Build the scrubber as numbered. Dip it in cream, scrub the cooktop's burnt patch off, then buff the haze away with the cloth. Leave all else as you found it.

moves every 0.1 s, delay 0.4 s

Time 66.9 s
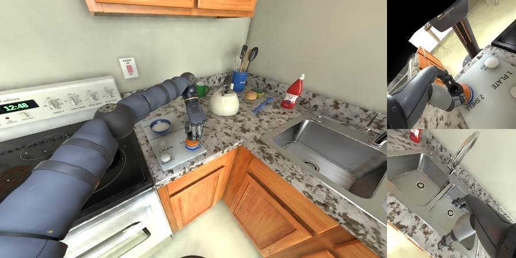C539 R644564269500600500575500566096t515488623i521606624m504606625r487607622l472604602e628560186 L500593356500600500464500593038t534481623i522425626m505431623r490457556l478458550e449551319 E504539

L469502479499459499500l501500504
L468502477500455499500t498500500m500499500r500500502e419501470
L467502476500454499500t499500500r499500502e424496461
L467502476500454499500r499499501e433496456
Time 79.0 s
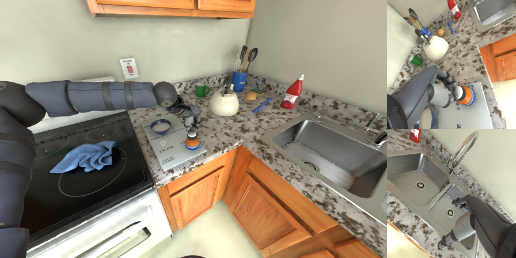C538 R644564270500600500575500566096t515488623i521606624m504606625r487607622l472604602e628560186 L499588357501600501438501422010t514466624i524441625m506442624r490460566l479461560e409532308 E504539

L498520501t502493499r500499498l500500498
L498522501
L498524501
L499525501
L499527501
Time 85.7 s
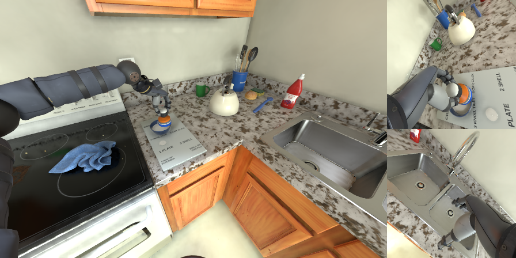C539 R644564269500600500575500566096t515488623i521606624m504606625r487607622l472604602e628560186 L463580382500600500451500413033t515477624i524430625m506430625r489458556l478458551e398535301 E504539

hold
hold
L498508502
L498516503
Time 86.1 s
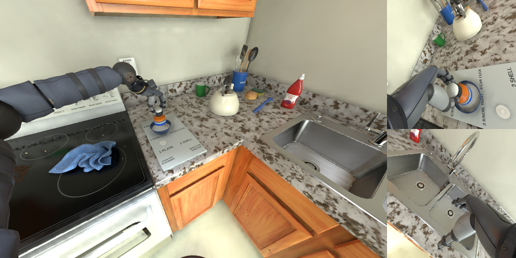C539 R644564269500600500575500566096t515488623i521606624m504606625r487607622l472604602e628560186 L458582386500600500453500412033t515477624i524430625m506430625r489458556l478458551e397537301 E504539

L498518502
L499515501
L500513500
L500509500
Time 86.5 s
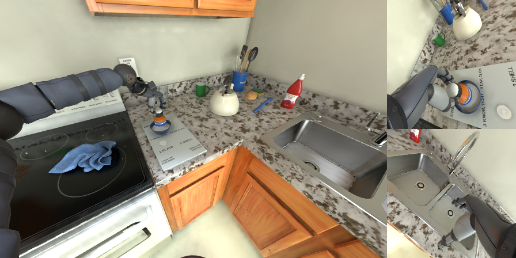C539 R644564269500600500575500566096t515488623i521606624m504606625r487607622l472604602e628560186 L457585386499600500453500412033t515477624i524430625m506430625r489458556l478458551e397537301 E504539

L500505500
hold
hold
L500498499
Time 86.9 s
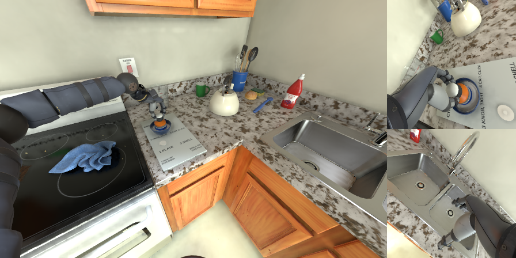C539 R644564269500600500575500566096t515488623i521606624m504606625r487607622l472604602e628560186 L457591387500600500453500412033t515477624i524430625m506430625r489458556l478458551e397541302 E504539

L500494499
L500488500
L500483500
L501480500e502491499
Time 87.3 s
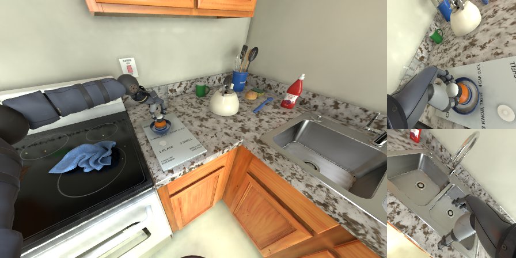C539 R644564269500600500575500566096t515488623i521606624m504606625r487607622l472604602e628560186 L457592387500600500453500412033t515477624i524430625m506430625r489458556l478458551e397541302 E504539

L500474500e503487499
L500470500e503487498
L500473499e503490499
L500481499e502493499
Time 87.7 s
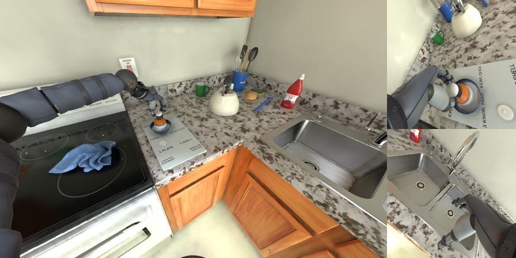C539 R644564269500600500575500566096t515488623i521606624m504606625r487607622l472604602e628560186 L457587387500600500453500412033t515477624i524430625m506430625r489458556l478458551e397540302 E504539

L500490500e501496499
hold
hold
hold
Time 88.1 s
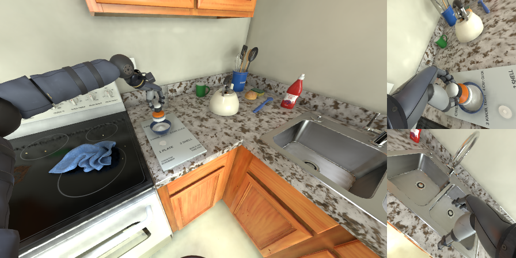C539 R644564269500600500575500566096t515488623i521606624m504606625r487607622l472604602e628560186 L457575387500600500453500412033t515477624i524430625m506430625r489458556l478458551e398535301 E504539

L500499500
B500500501
B500500508
B500500521
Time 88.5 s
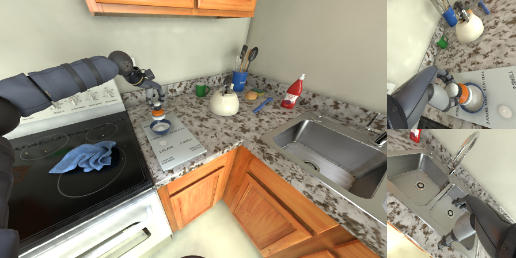C539 R644564269500600500575500566096t515488623i521606624m504606625r487607622l472604602e628560186 L457574387500600500453500412033t515477624i524430625m506430625r489458556l478458551e399534301 E504539

R499500501 L498500500t505463486i497520494r500499499 B500500537
B500500551
R498499501 L497500500500500499500 B500500561
R499499501 B500500567
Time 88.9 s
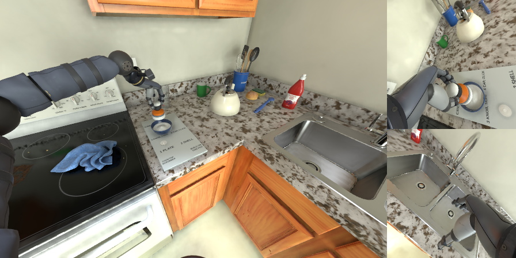C539 R644564269499600500575500566096t515488623i521606624m504606625r487607622l472604602e627560185 L457574387499600500453500412033t515477624i524430625m506430625r489458556l478458551e399534302 E504539

L499499499 B500500571
R500500500 B500500571
B500500568
B500500560
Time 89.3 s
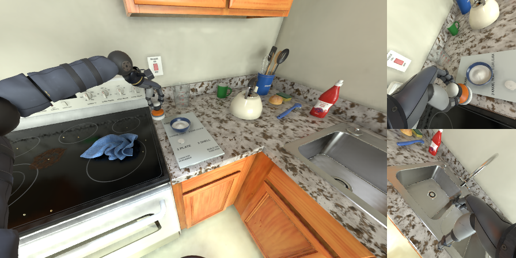C539 R644564270500600500575500566096t515488623i521606624m504606625r487607622l472604602e627560182 L456574387500600500453500412033t516478624i523430625m506430625r490457556l478458551e401534304 E504539

R500500499 B500500550
B500500538
R501500498 L502499500 B500500524
L503500500
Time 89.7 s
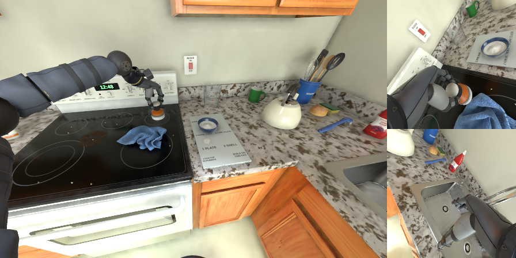C539 R644564270500600500575500566096t515488623i521606624m504606625r487607622l472604602e628560183 L456574387500600500453500412033t516478624i523430625m506430625r490457556l478458551e400534303 E504539

R501500498 L503500500
hold
hold
hold
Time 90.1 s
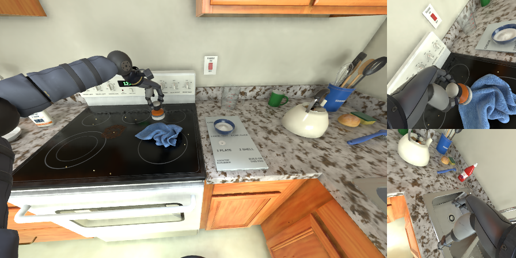C539 R644564270500600500575500566096t515488623i521606624m504606625r487607622l472604602e628560185 L457574387500600500453500412033t516478624i523430625m506430625r490457556l478458551e399534301 E504539

hold
Lt503463486
hold
hold
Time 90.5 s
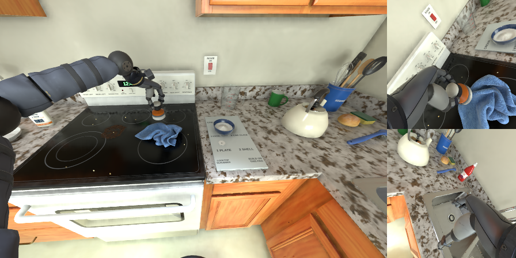C539 R644564269500600500575500566096t515488623i521606624m504606625r487607622l472604602e628560186 L457574387500600500453500412033t516478624i523430625m506430625r490457556l478458551e399534301 E504539

hold
L489500499500497500500
L477500498500494500500
L462499497500490500500
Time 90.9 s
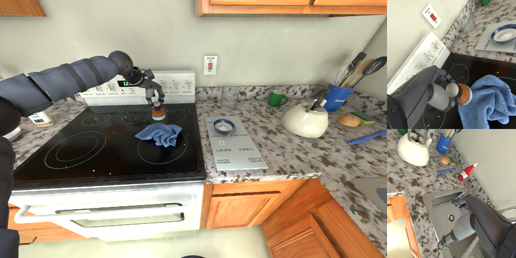C539 R644564269500600500575500566096t515488623i521606624m504606625r487607622l472604602e628560186 L457574387500600500453500412033t515478624i523430625m506430625r490457556l478458551e399534301 E504539

L449499496500487500500
L439499495500484500500e475501477
L434500495500483500500e476501476
L432499495500483500500e478504477
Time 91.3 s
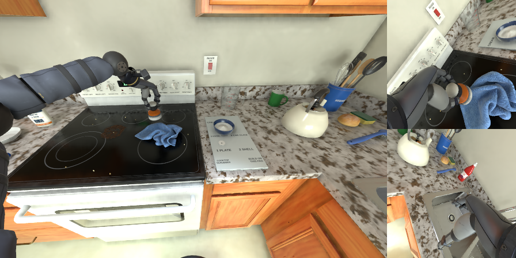C539 R644564269500600500575500566096t515488623i521606624m504606625r487607622l472604602e628560185 L450574386500600500458500409033t515478624i523430625m506430625r490457556l478458551e396535299 E504539

L433500495500483500500e481505479
L439500495500484500500e485504482
L447500496500486501500
L461499497500489501500
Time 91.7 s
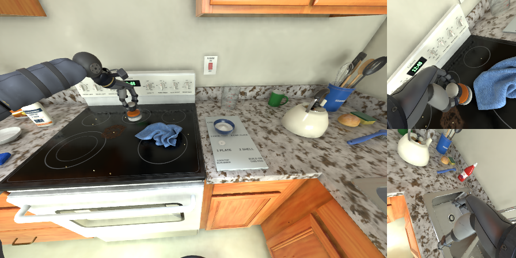C539 R644564269500600500575500566096t515488623i521606624m504606625r487607622l472604602e628560186 L424574384500600500481500402033t515478624i523430625m506430625r490457556l478458551e386536290 E504539

L475499498500493500500
L489499500
L497500500500499501500
hold
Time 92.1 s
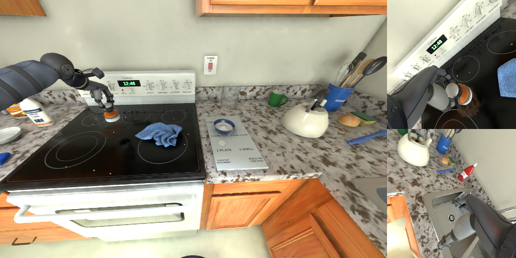C539 R644564269500600500575500566096t515488623i521606624m504606625r487607622l472604602e628560186 L398574382500600500504500400033t515478624i523430625m506430625r490457556l478458551e379538282 E504539

hold
L500507500
L499516501
L498527502
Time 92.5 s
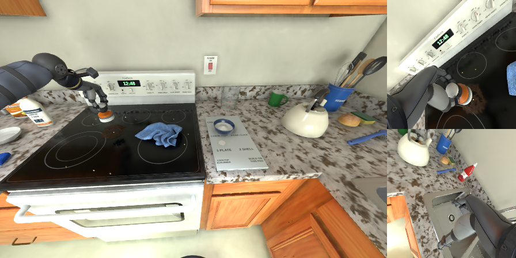C539 R644564269500600500575500566096t515488623i521606624m504606625r487607622l472604602e628560186 L394574382500600500508500400033t515478624i523430625m506430625r490457556l478458551e378539280 E504539

L498532502t502464486i498520494
L499532502e498508499
L499527501e499505501
L500519500
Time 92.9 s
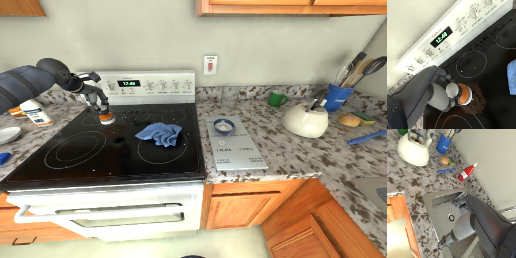C539 R644564269500600500575500566096t515488623i521606624m504606625r487607622l472604602e628560186 L393579382500600500508500400033t515478624i523430625m506430625r490457556l478458551e377540280 E504539

L500514500
L500511500
L500511500t506464486
L499515499499500500500
